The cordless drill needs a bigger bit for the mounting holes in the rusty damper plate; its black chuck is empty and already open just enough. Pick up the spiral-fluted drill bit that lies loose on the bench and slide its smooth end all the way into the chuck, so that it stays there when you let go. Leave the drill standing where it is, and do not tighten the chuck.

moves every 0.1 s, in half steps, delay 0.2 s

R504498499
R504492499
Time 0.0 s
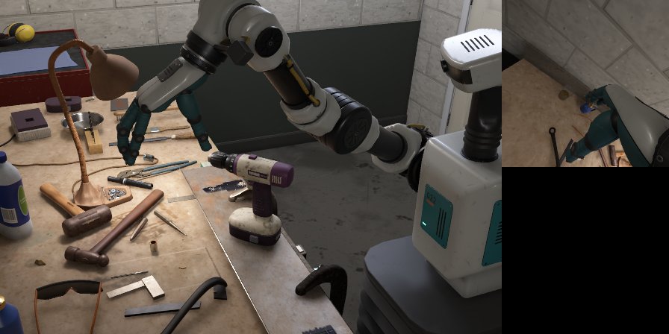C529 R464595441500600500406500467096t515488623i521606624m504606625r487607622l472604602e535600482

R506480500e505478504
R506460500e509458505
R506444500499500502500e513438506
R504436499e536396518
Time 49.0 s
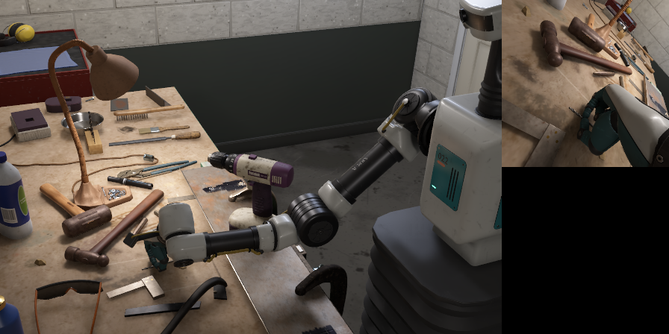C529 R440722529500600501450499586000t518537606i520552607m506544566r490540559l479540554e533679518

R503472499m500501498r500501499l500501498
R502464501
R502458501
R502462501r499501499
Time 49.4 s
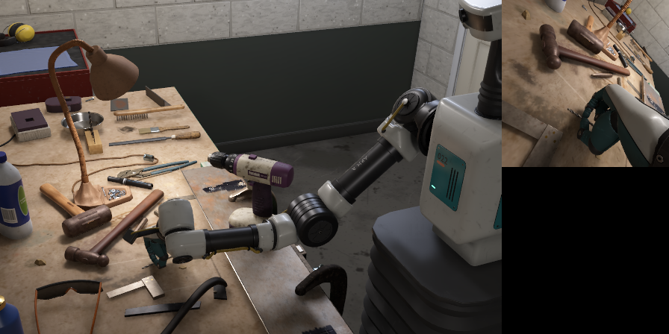C529 R440718529500600501450499586000t518537606i520552608m506544563r490541557l478541552e533679518

R503476499
hold
hold
hold
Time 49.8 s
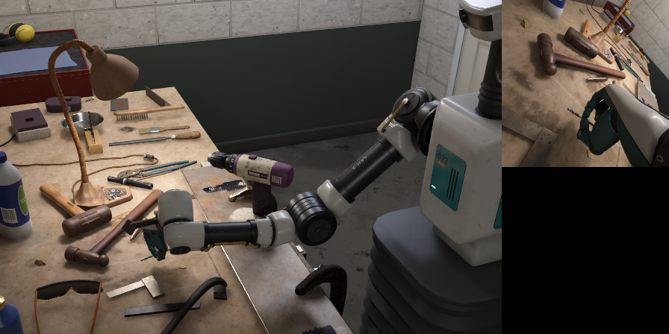C529 R440713529500600501450499586000t518537606i520552608m506545562r490542556l478541551e532678518

R486472491498492493500
R466442483497480484500
R447400481492468474500
R446376486483460467500
R455354502469456465500
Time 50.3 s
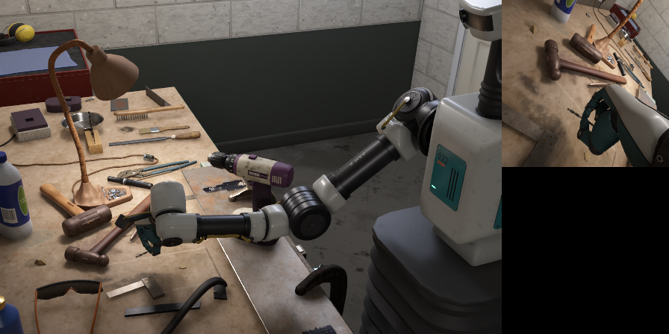C529 R436707527506600499443504582000t518537606i520552608m506545562r490542556l478541551e528673517

R471346518458452467500
R489346532444450478500
R499346542436446490500
R507352549435444506500
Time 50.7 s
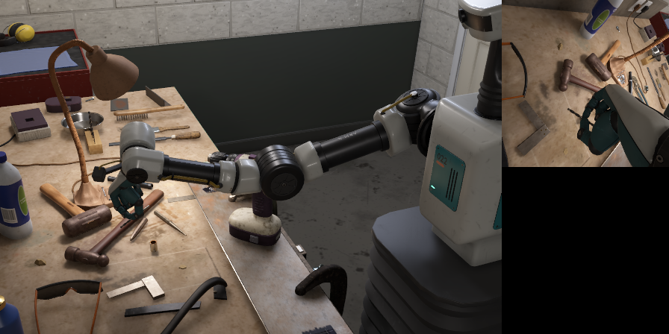C529 R429682527530594485426533559000t518537606i520552608m506545562r490542556l478541551e513648520

R512352552439442520500
R517356556446442535500
R522360556457442549500
R529372552471444562500
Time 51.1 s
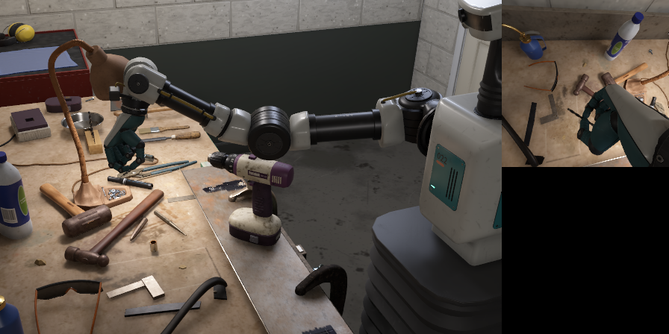C529 R430654536536585461411543513000t518537606i520552608m506545562r490542556l478541551e508633536

R537384542486446569500
R544398525499450573500
R549412503509452575500
R555430480518456575500
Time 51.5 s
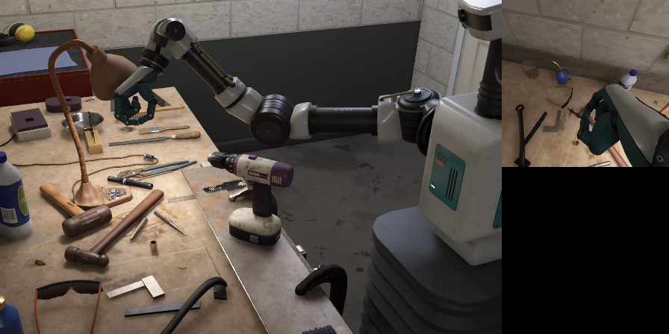C529 R434631545517589457404505474000t518537606i520552608m506545562r490542556l478541551e512633555

R560444458521458576500
R565460435525462578500
R569472417525462578500
R575484398523462579500
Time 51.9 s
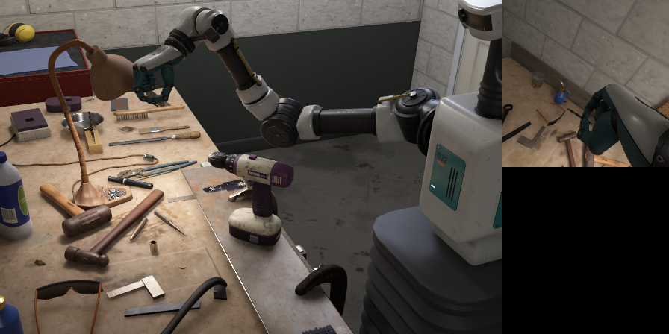C529 R442619542482593468422467447000t518537606i520552608m506545562r490542556l478541551e519641569

R580490389516462579500
R588494384510462579500
R594492386505464582500
R594486398499466580500
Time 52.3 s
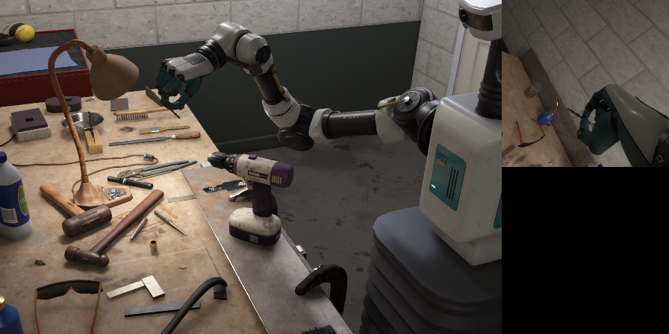C529 R454615525444578473461446426000t518537606i520552608m506545562r490542556l478541551e530650581

R591480414494468578500
R582474434490470575500
R576472449488470574500
R563472468490474575500
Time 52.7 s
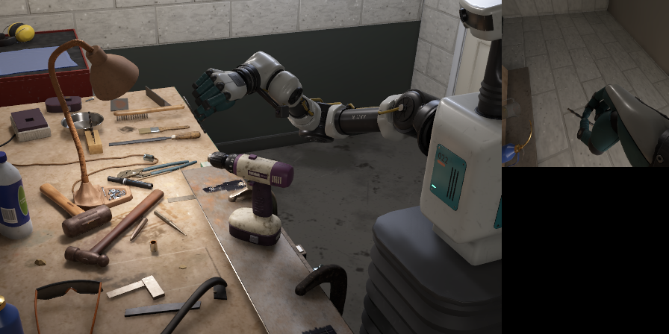C529 R470611507419543459507438422000t518537606i520552608m506545562r490542556l478541551e544652594

R552478483494474578500
R539488498502476578500
R525504512512474580500
R508520526525474580500
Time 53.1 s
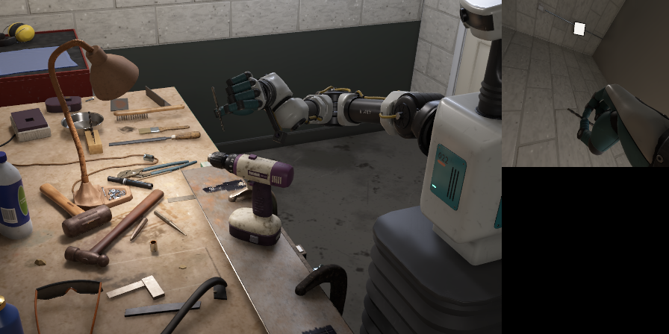C529 R481605502417500444548449429000t518537606i520552608m506545562r490542556l478541551e554646603

R491538539538474576500
R475546551549476571500
R463550562559478565500
R454544571565480559500
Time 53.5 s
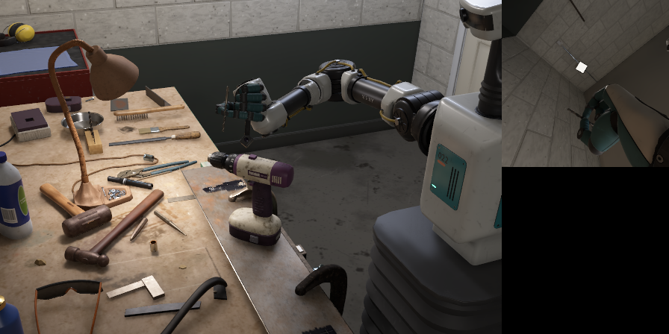C529 R483608507435473429575493434000t518537606i520552608m506545562r490542556l478541551e557628608

R444536583571484555500
R439522591574486551500
R433508602576490550500
R433492609579494549500
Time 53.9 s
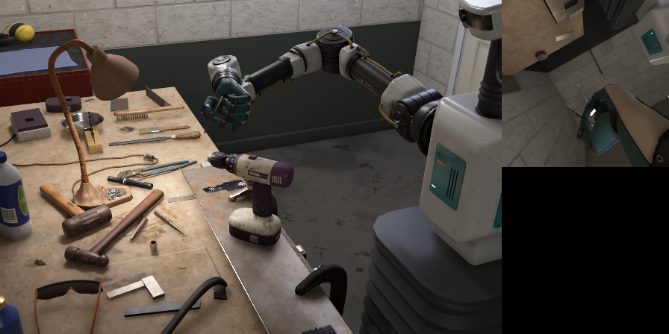C529 R475617520453485413575545452000t518537606i520552608m506545562r490542556l478541551e553606605

R436478614579496547500
R441468617579498547500
R446464621580498545500
R452470627580496545500
